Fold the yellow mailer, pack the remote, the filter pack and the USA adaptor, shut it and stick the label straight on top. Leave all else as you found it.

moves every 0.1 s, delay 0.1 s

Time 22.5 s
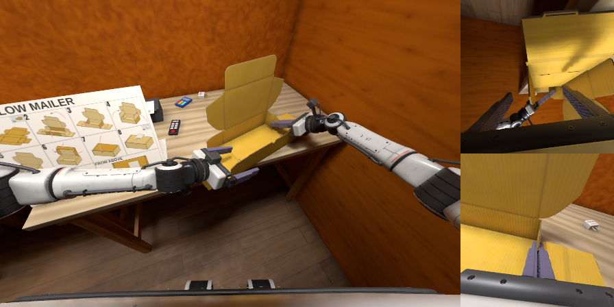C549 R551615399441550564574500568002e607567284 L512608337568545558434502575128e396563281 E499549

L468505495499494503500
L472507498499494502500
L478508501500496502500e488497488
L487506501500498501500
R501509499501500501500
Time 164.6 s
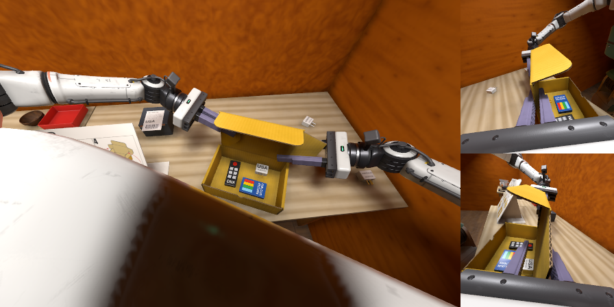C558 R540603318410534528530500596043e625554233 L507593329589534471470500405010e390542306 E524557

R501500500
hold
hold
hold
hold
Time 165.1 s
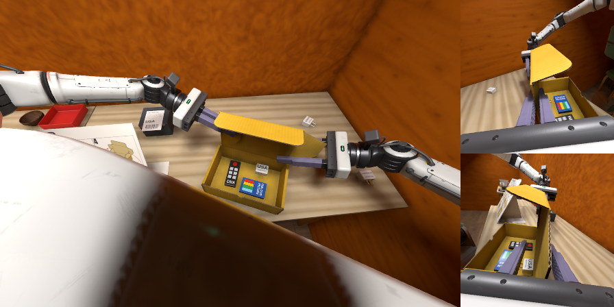C558 R540603318410534528530500596054e625554233 L507593329589534471470500405010e390542306 E524557

hold
R507498498
R519495495
R531491492e508490485
R538489489e509488482
R540488487
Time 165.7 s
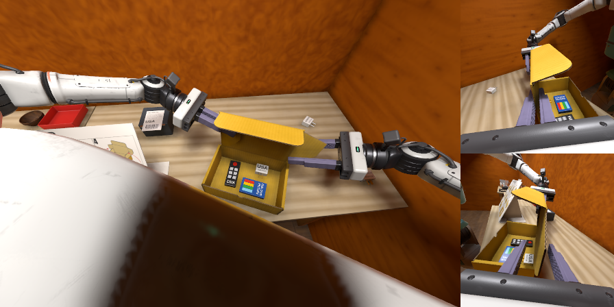C558 R550600316410534528530500595054e627552229 L507593329589534471470500405010e390542306 E524557

R539487486
R537487489
R534487494
R527490505
R518495519
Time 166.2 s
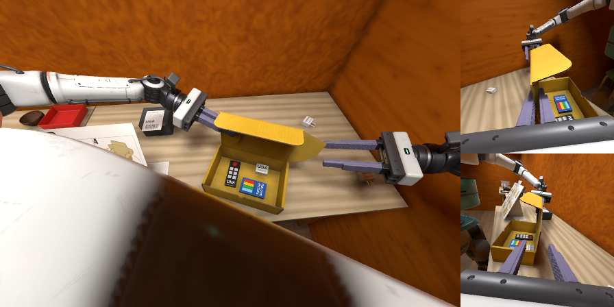C558 R570593311410534528530500595054e631548220 L507593329589534471470500405010e390542306 E524557

R508499526
R499501525500501500500
R493501518e495499516
R489500508
R488500499
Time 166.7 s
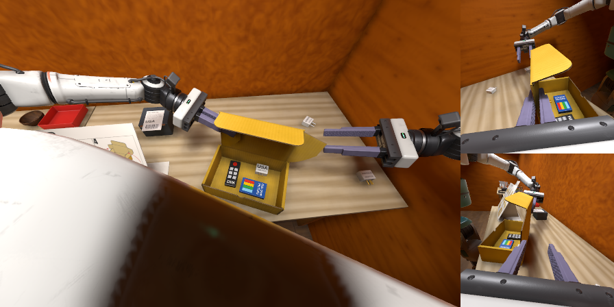C558 R572593322410534529530500595054e628548231 L507593329589534471470500405010e390542306 E524557

R490500492
R491500487
R489500485
R485500485 L501500501500499500500
R481500486
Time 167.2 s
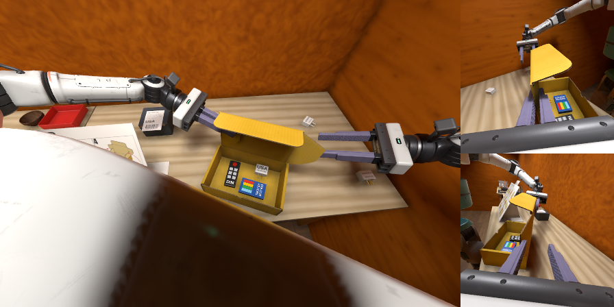C558 R566593317411534529531500595053e629548226 L506593328589534470468500405010e390542306 E524557

R479500490
R477500494 L501500501
R477500499
R477500502
R477500506
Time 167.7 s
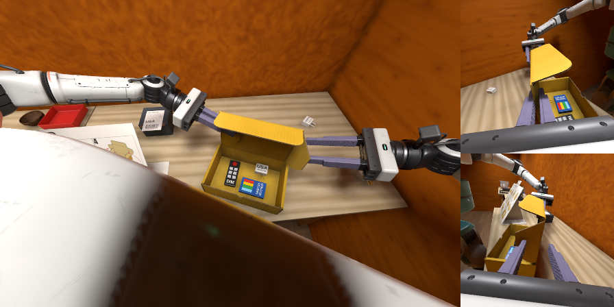C558 R555593313411534529530499595054e630548223 L506593329589534471470500405010e390542306 E524557

R476500508e497499512
R475500509
R474500508
R477500508500500500478
R482500508
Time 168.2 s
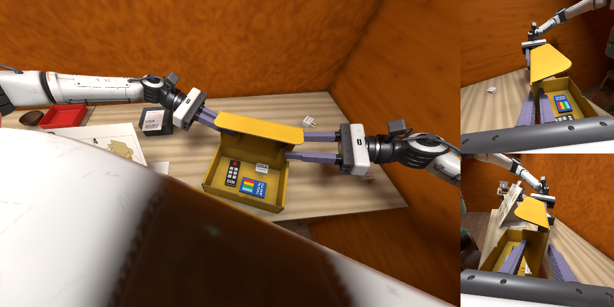C558 R542593316410534528530500595054e628548229 L507593329590534472470500405010e390542306 E524557

R488500507500501500460
R494500505500501500460
R499500503500500500476
hold
hold
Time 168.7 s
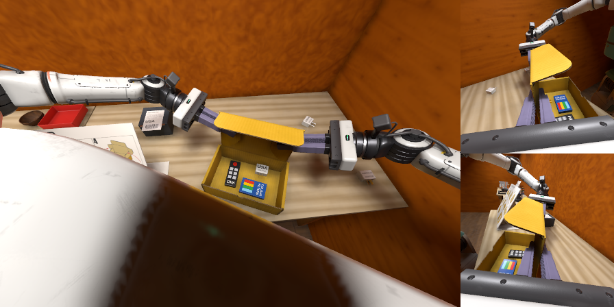C558 R537593319410534528530500595015e626549234 L507593329589534471469500405010e390542306 E524557

R499500500500501500493
R499500500500501500494
R500500500500500500495
R500500501500500500495
R500500500500501500495
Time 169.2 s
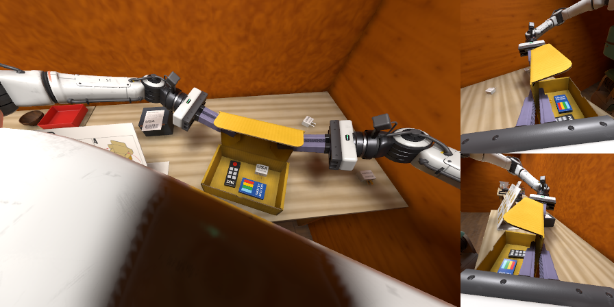C558 R537593319410534528529500596010e626549234 L507593329589534470469500405010e390542306 E524557

hold
hold
hold
L500500498500498500530
L497499496
L487496499
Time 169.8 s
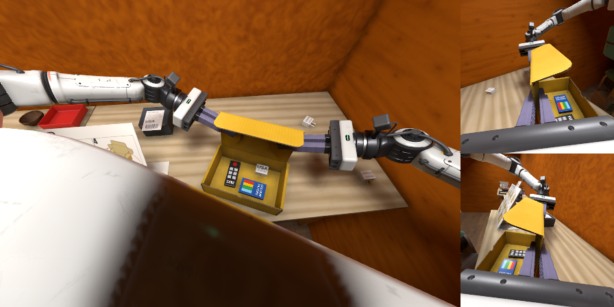C558 R537593319410534527529500596010e626549234 L507593328589534471469500405010e390542306 E524557

L476492504
R500500500 L465489510
R499500500501500500500 L460487514500500500526
R499500503504500498500 L464484516
R499501507508500497500 L471482516
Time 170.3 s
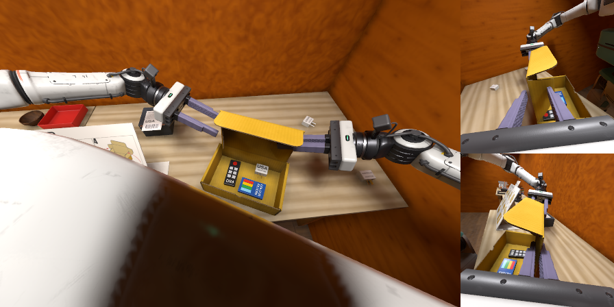C558 R537593319410534529531500595009e626549233 L492588331590535472470500405060e383539299 E524557

R500502513512501496500 L476481518498501500500
R500503517515502495500 L479481520497501500500
R500504519517502494500 L485483515496501500500
R500505519517502494500 L491485508494501501500
R500506520518502494500 L500490503493501501500
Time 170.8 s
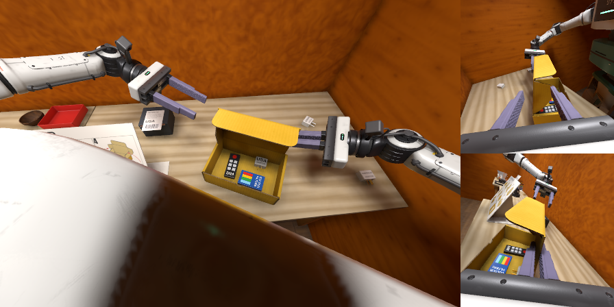C558 R536593325413533536530477593010e625552234 L479578340589533470469496405066e383537298 E524557

R501507520518502494500e495512503 L508495502494501501500
R501509521518502493500 L517501504495501500500e511499514
R501510521517502493500 L524505506496501500500
R501510522517502493500 L528508510497500501500
R501511523516502493500 L530510512497500501500
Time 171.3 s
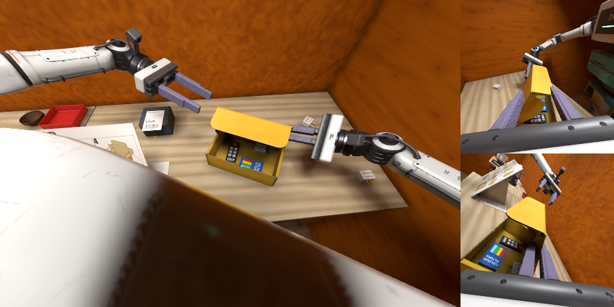C558 R536597335417528547528447580010e622560237 L485576343588531464467486407066e388538304 E524557

R501509524513502494500 L531511515
R502507526510502496500 L532512517499501500500
R503505529506501498500 L532513518
R503502530502501499500 L531513518
R503501524 L526511514
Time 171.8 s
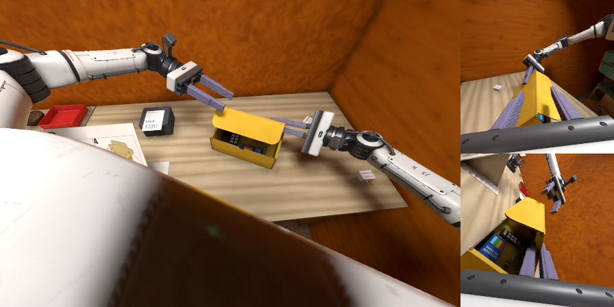C558 R537600349419524554524430567009e614568243 L502582351587530462466482408066e402542316 E524557

R502501516 L520508508
R501501507 L511504503
R500501503
L500500501500500500500
hold
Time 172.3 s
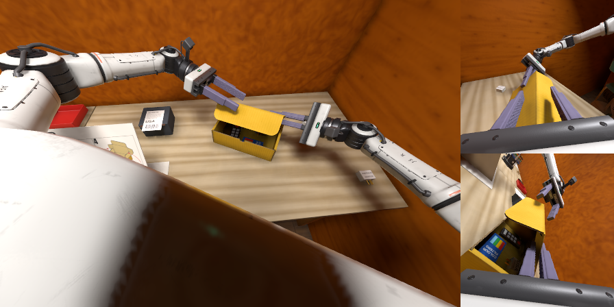C558 R538600356420524555524430567009e610568248 L511586355587531462466483408066e410545321 E524557

hold
Le500497500
Le501491502
Le503486503
Le504485503
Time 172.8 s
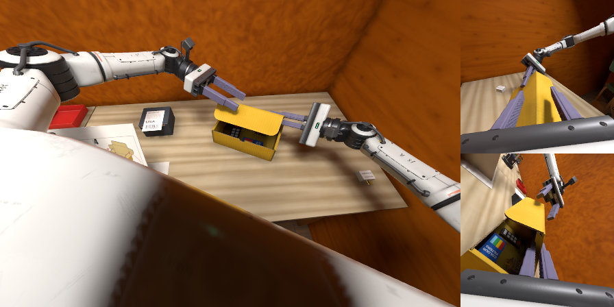C558 R538600356420524555524430567009e610568248 L511586355587530462466483408066e411543321 E524557

L500500500e504486503
Le504489503
Le505487503
Re500499500 Le506486503
hold
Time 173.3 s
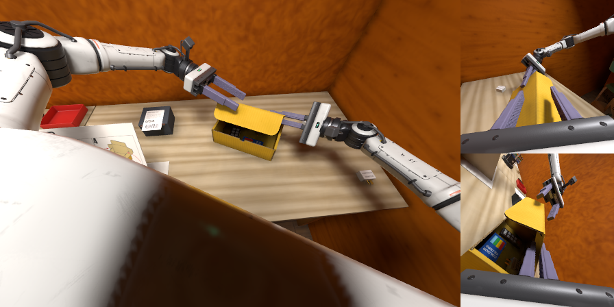C558 R538600356420524555524430567009e610568248 L511586355587530462466482408066e413535323 E524557

hold
hold
R500502499502501499500 L497508499503502499497
R500503498504501499500 L494515498506503497490
R500502499503500499500 L495516499510502496500
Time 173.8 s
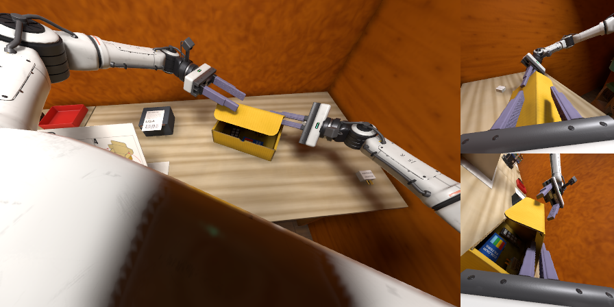C558 R537601356420524555524429566009e610568248 L510587355587531462465484408066e414534323 E524557

L498514500514501495483
R500501499502500499500 L500511499517500493500e489505495
R499502499504501499500 L499511498518500493494e488502494
R499503498506500498500 L498512497517500493500
R498504497507500497500 L498513496517500494500
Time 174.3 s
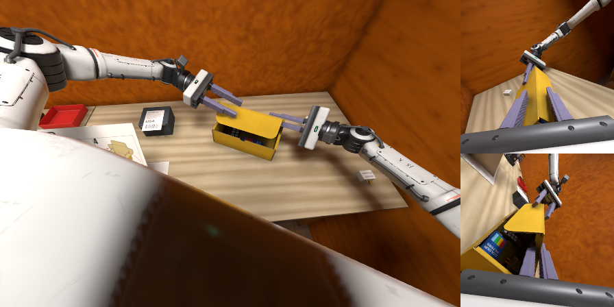C558 R537602355421523557523425562009e610570246 L509593354590530468463514408045e410538321 E524557

R497506495510500496500 L497515494516500495500
R497507494512500496500 L496516493514500495500
R497508495512500495500 L496517493513500495500
R497509495512500495517 L496517494513500495500
R497509496512499496500e488521489 L497516494511500496500
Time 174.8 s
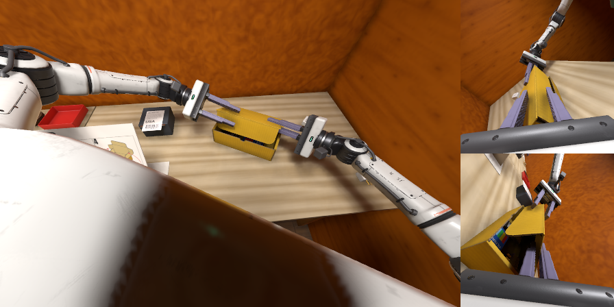C558 R536606353423518561516413546009e609578241 L508600351593527476466543416045e404543317 E524557

R498508496510499496500e486522490 L498514494507500498503
R499504498506500498500e491513494 L499507497500500501500
R499502499502500500500 L499499498493500504504
L499496498488500506500
R501500499 L499498497485500506505
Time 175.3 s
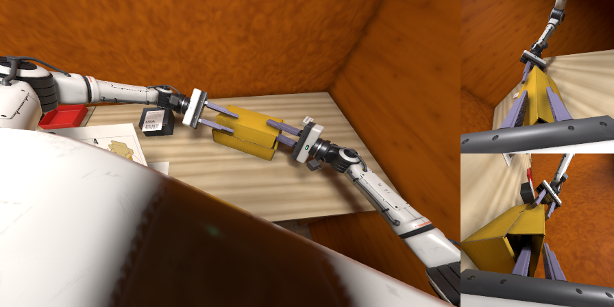C558 R536609351423513563511406532026e604585237 L507605349594527479467549419047e402545316 E524557

R508498494 L499499497484500506500
R515497488e506504485 L499499498485500506500
R522496482 L499499497486500506500e509493507
R526496478 L499500497487500506504
R528495478e511500475 L499505498488500506500
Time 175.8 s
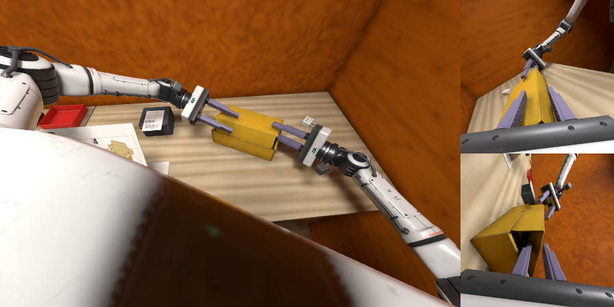C558 R541608346423513563511406533026e607586231 L506603347591530471464522409053e405542318 E524557

R525496479e508501476 L499510498488501505500
R521497482 L499513499489500505500
R517497487 L500515499490500505503
R509499492 L500515498491500504500
R503500498 L500513498493500503500
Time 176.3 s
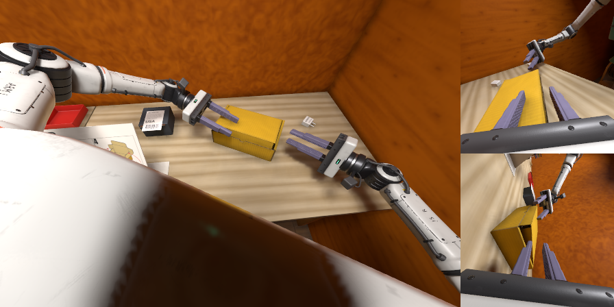C558 R554606336423513563511406533026e612585220 L506608346588531464463499407060e411543321 E524557

L500508499
hold
L500500501500500500500
hold
L500500500
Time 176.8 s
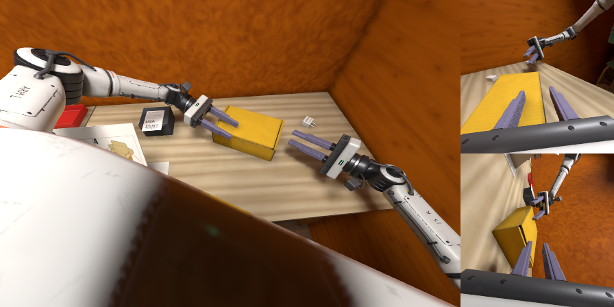C558 R555606335423513563511406533026e613585219 L506612346587531462463492408060e413545322 E524557

L500501500
L500505500
L500508500
L500507500
L500502500
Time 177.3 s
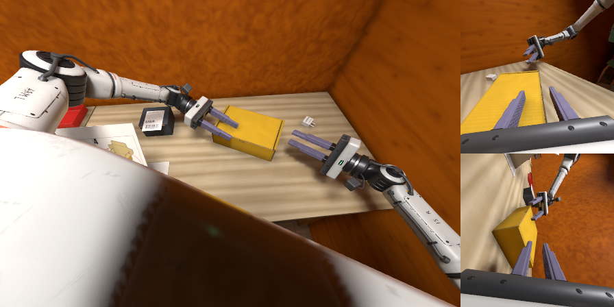C558 R555606335423513563511406533026e613585219 L506614346587530462463492408060e414547322 E524557

L500493500
L500484502500499501460
L501481514502497504460
L502484526504495507460
L504485534505494509500e506480505
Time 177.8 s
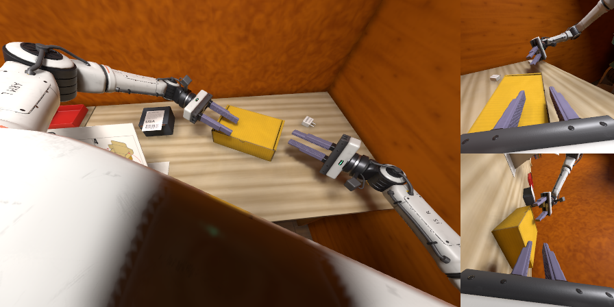C558 R555606335423513563511406533026e613585219 L506608350587535465466492406057e412543322 E524557

L506486538506493509460e509479505
L507487539507492510476e508483505
L508490537507492510500e509487504
L508494529506493509500
L506497520504495506500
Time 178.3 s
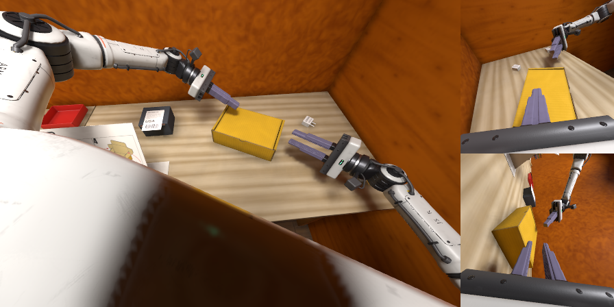C558 R555605335423513563511406533026e613585219 L509601370583553482480498402000e416534324 E524557

L503500510502497503500
L501500504501499501500
hold
hold
hold
hold
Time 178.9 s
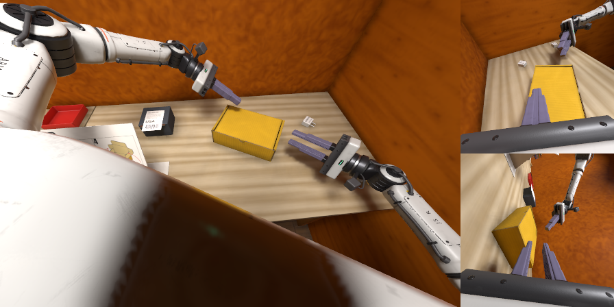C558 R555606335423513563511406533026e613585219 L510601373581557486483500401000e419531325 E524557

R501499501493500504508
R501498502486501509500
R501496503480501513500
R500495504476502516500
R499494504474503517500
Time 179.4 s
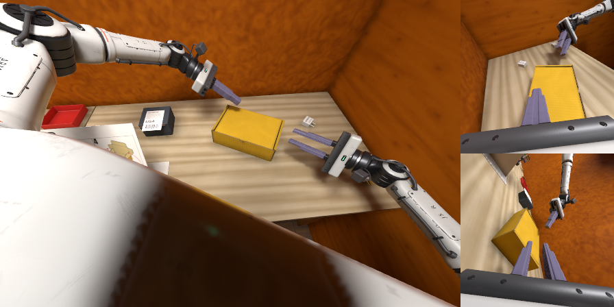C558 R555604336422516560525419553031e615582221 L510601373581557486483500401000e419531325 E524557

R497495503474504518500
R496494503475505519500
R494494503475507519500
R492493503476508519500
R490492502476509519500e508488501
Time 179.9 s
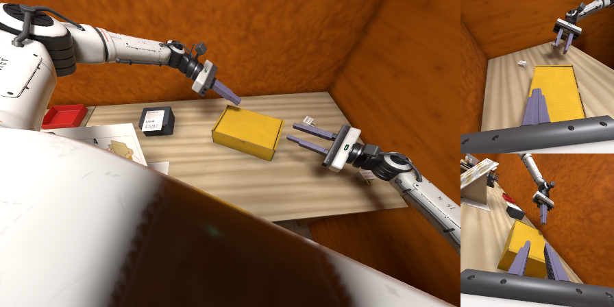C558 R553601338422518560552465578034e618576225 L510601373581557486483500401000e419531325 E524557

R488492501477510519500e509486500
R487492501478512519500e508487499
R485492501478514518500e507486500
R483492501478515518500e508482504
R481491501479516518500
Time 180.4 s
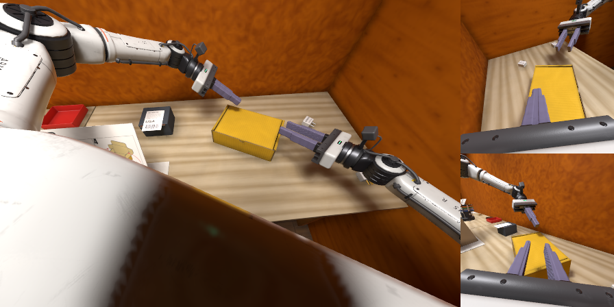C558 R545597339430519569571520567034e622569225 L510601373581557486483500401000e419532325 E524557

R480491501480516518500
R480491502481516518500 L500500500
R480493503481517519500
R480495505481516520500
R479496507482515521500
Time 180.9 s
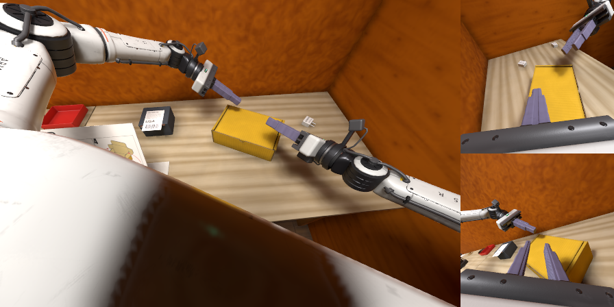C558 R534592340445525580571565528034e624556234 L510601373581557486483500401000e419531325 E524557

R478496510484514523500e484517518
R478497512486514524500e481526515
R479498514487514525500
R479499516489513526500
R479501519491512528500
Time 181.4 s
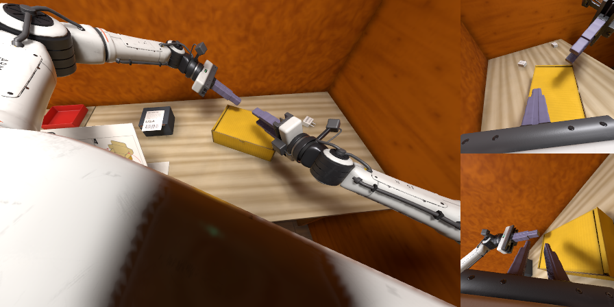C558 R522591346455527585537592490034e615565244 L510601373581557486483500401000e419531325 E524557

R480502520492511527500
R483502518494510523500
R487502515497508518500
R493501508499504511500
hold
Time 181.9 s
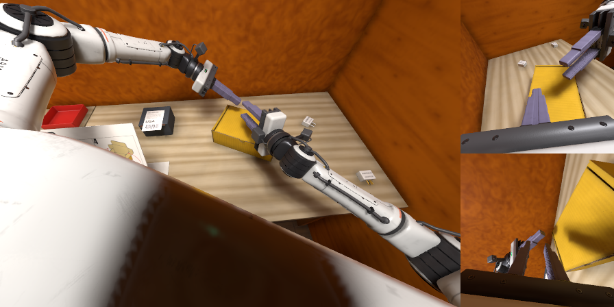C558 R513592355460520590493597475034e598584246 L510601373581557486483500401000e419531325 E524557

R501500500
hold
B500500501
B500500508
B500500522
R499499500 L499500500 B500500538
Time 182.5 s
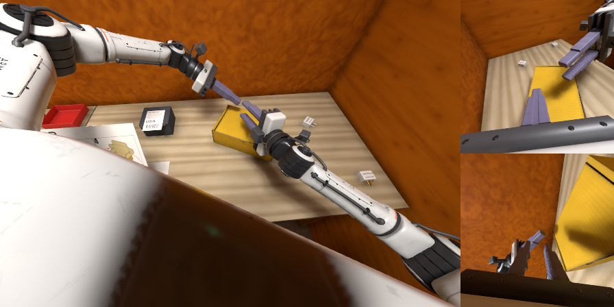C558 R513592355460519590491597475034e597585246 L510601373581557486483500401000e419531325 E524557

R498499501 L498500500 B500500552
L498500500 B500500562
R499500500 B500500568
L499500500 B500500570
B500500568
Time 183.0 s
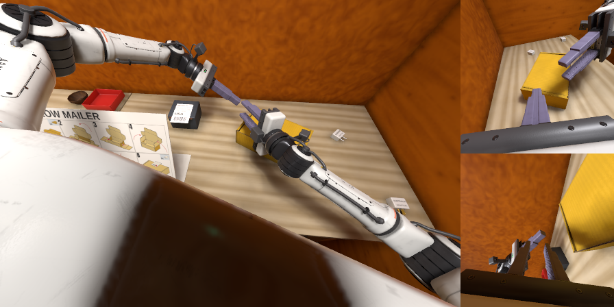C558 R513592355460519590491597475034e597585246 L510601373581557486483500401000e418531325 E524557

B500500563
B500500554
B500500541
L502500500 B500500526
R501500500 B500500511
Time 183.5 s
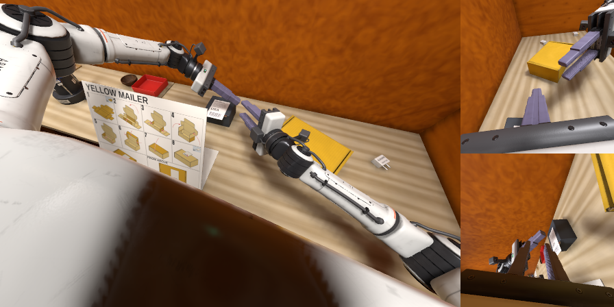C558 R513592355460519590491597475034e597585246 L510601373581557486483500401000e419532325 E524557

R502500500 L503500499
hold
L500500500
hold
hold
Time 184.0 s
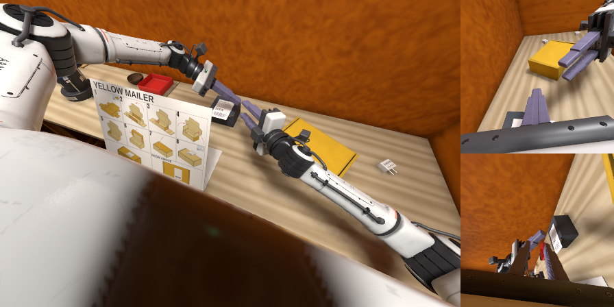C558 R513592355460519590491597475034e597585246 L510601373581557486483500401000e419532325 E524557

hold
R492508497500501500500 L513500495500501500500
R483518494500502499500 L528500489500502500500
R476528494500502499500 L541500484500504500500
R473533497501502500500 L548499482500504500500
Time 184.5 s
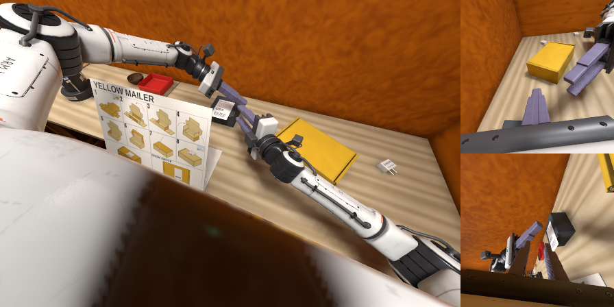C558 R508597354462519590492597476034e593589245 L518601370580557484481500402000e421532326 E524557

R472535504502501502500 L551500481500504500500e532499507
R475533512502499503500 L552500480500504500500e536498506
R484526521500498501500 L552500481500504500500e537501504
R492518527498497499500 L552500481500504500500e539502502
R493510530498498498500 L551500481500504500500
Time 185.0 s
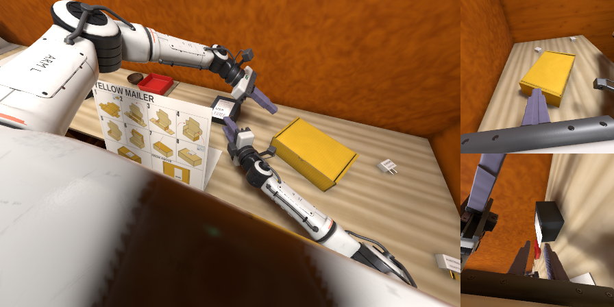C558 R496613360461517590490597477034e574599242 L547601360579557477473500404000e440532330 E524557

R489507529 L551500480500504500500
R489505524 L551500480501504500500
R493503517500500500466 L550500481501504500500
R497502508 L541499485500503500500
R499500502 L529499489500502499500
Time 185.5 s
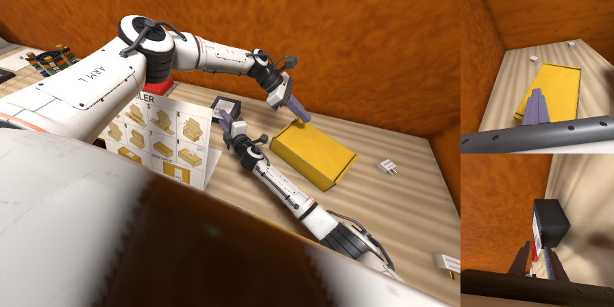C558 R492617373460519590492597476033e563595252 L574601350576558471465500406000e464536328 E524557

R500496499 L515500495
R499491497
R498482493
R500473490500501500500 L500500499500500500500
R510472481501508500500 L500500500
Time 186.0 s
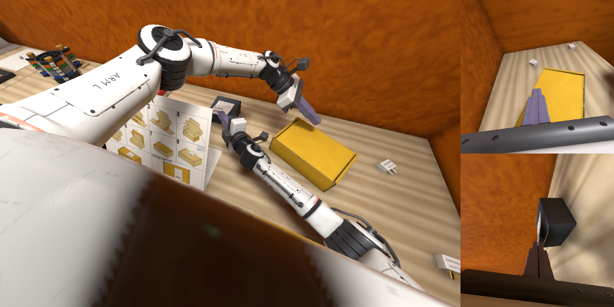C558 R491611371460519590492597476000e566593253 L580601348576557470463500407000e471538325 E524557

R522474472503514500500e510516478
R531479467504515500500
R535484466504514499500
R538490466503512499500
R538493465502510499500
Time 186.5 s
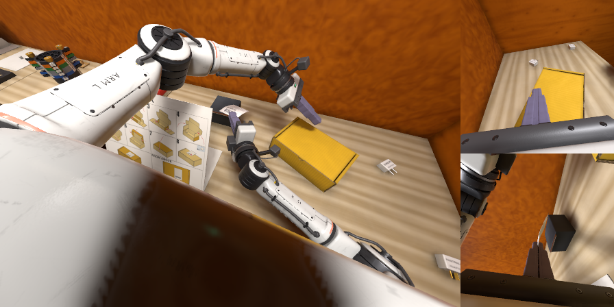C558 R505600355481515597488598483000e573599243 L580601348576557470463500407000e471538325 E524557

R539496465502509499500
R539498466502508499500
R539500466502507499500e522503465
R539501466502507499500e524500464
R539503466501506499500
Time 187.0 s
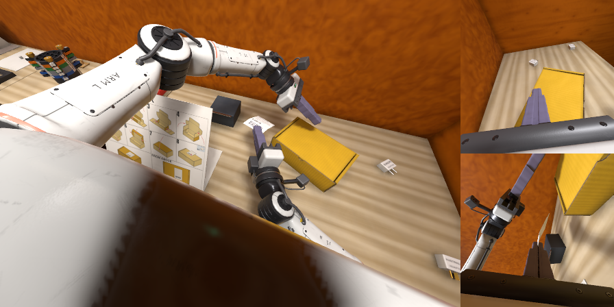C558 R526598336496512599487598487000e584604224 L580601348576557470463500407000e471538325 E524557

R539503466501506499500
R540503467501506498500
R541504468501505498500
R542504470501505499500e528481464
R543504473501505499500
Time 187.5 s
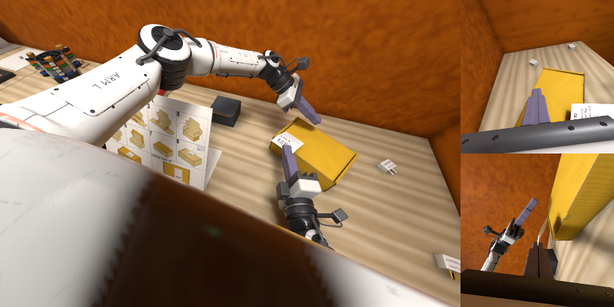C558 R548600318505511599489599489000e598599203 L580601348576557470463500407000e471538325 E524557

R545503479500504500500
R547503487500503500500
R545503505499502500500
R538502522499500501500
R525500528499499502500
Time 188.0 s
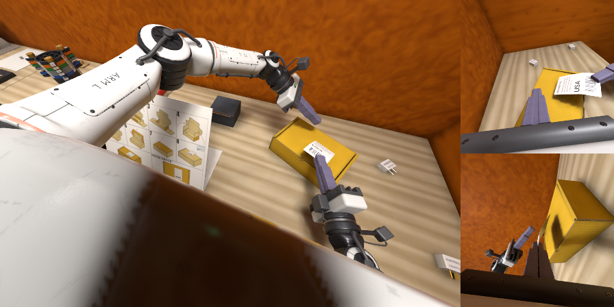C558 R572601314510512599488599490000e612585190 L580601348576557470463500407000e471538325 E524557

R513500524499499501500
R504500514499499500500
hold
hold
hold
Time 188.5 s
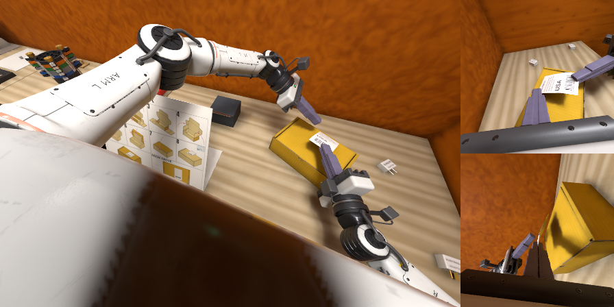C558 R577601322508513599487598488000e615584195 L580601348576557470463500407000e471538325 E524557

R500506499e501500500 L507503492
R500512498 L515508484e509500496
R500516498 L521515477e515504494
R500519499 L522521476
R500517500 L516523482
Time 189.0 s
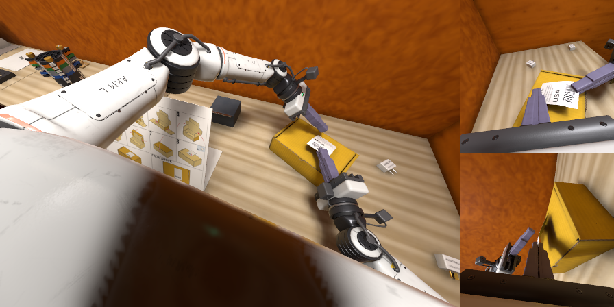C558 R577607321508513599487598488000e614585194 L587605340576557470463500407000e475539324 E524557

R500513500 L508520491500500500500
L503516497
R500502499 L501512499
L500508500
R500500500500500500510 L499507500
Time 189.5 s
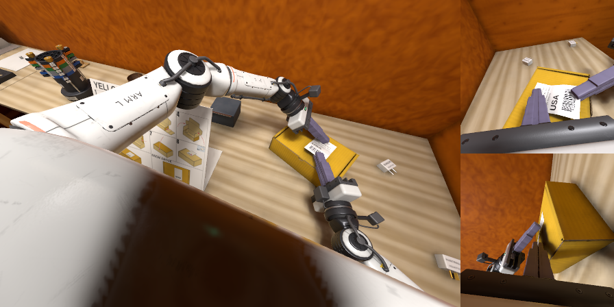C558 R577612321508513599487598488000e612587194 L590614337576557470463500407000e480546321 E524557

R500499500 L499507500
R500498500
hold
hold
hold
